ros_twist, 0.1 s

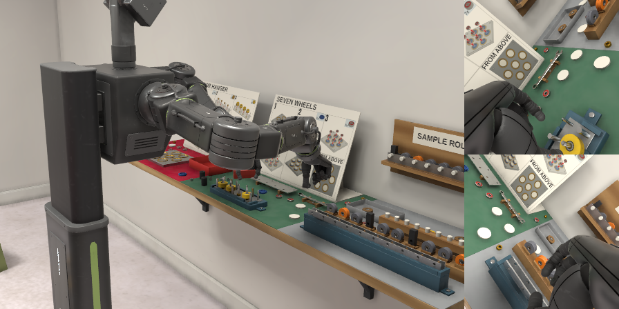R 402 -379 154, 0 0 -100, 96 29 0, 12, tips 14 22 91, 14 57 92, 5 36 62, -9 34 55, -18 33 50. L 430 -67 99, 0 0 -100, -94 35 0, 25, tips 13 -13 105, 13 -65 105, 6 -36 62, -8 -34 55, -18 -32 49. Base. Camera -625 -1411 640, 57 78 -27, 81 -59 1

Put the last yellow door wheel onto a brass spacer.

right_twist: {linear: {x: 0.000, y: 0.000, z: 0.000}, angular: {x: 0.00, y: 0.00, z: 0.00}}
right_gripper: {position: 0.012}
right_thumb: {thumb_x: 0.000, thumb_y: 0.000, thumb_z: 0.000}
right_index: {index_x: 0.000, index_y: 0.000, index_z: 0.000}
right_middle: {middle_x: 0.000, middle_y: 0.000, middle_z: 0.000}
right_ring: {ring_x: 0.000, ring_y: 0.000, ring_z: 0.000}
right_little: {little_x: 0.000, little_y: 0.000, little_z: 0.000}
left_twist: {linear: {x: 0.000, y: 0.000, z: 0.000}, angular: {x: 0.00, y: 0.00, z: 0.00}}
left_gripper: {position: 0.025}
left_thumb: {thumb_x: 0.000, thumb_y: 0.000, thumb_z: 0.000}
left_index: {index_x: 0.000, index_y: 0.000, index_z: 0.000}
left_middle: {middle_x: 0.000, middle_y: 0.000, middle_z: 0.000}
left_ring: {ring_x: 0.001, ring_y: 0.004, ring_z: 0.015}
left_little: {little_x: 0.000, little_y: 0.000, little_z: 0.000}
cmd_vel: {linear: {x: 0.000, y: 0.000}, angular: {z: 0.00}}
